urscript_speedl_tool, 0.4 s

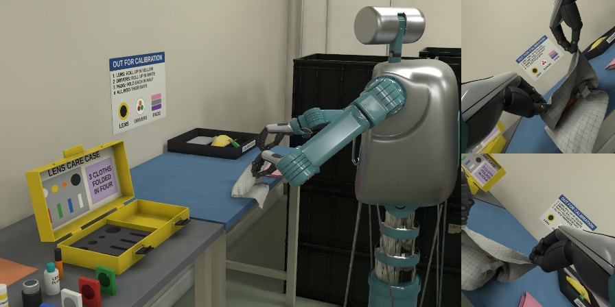R 132 515 1977, -45 89 8, -87 -46 16, 0, tips 14 50 120, 23 49 123, 3 57 125. L 98 559 1810, -54 75 38, 61 66 -43, 0, tips 16 -41 125, 21 -52 126, 6 -48 126. Base. Camera 1462, 0 26 97, 100 -1 0

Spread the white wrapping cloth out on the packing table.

speedl(in_tool([-0.003, 0.009, 0.004, 0.01, -0.02, 0.03]), a=5) # right
rq_move(255) # right
set_thumb([0.000, 0.000, 0.000]) # right
set_index([0.000, 0.000, 0.000]) # right
set_middle([0.000, 0.000, 0.000]) # right
speedl(in_tool([-0.052, -0.041, -0.018, -0.23, -0.03, -0.04]), a=5) # left
rq_move(255) # left
set_thumb([0.000, 0.000, 0.000]) # left
set_index([0.000, 0.000, 0.000]) # left
set_middle([0.000, 0.000, 0.000]) # left
set_base([0.000, 0.000, 0.000])
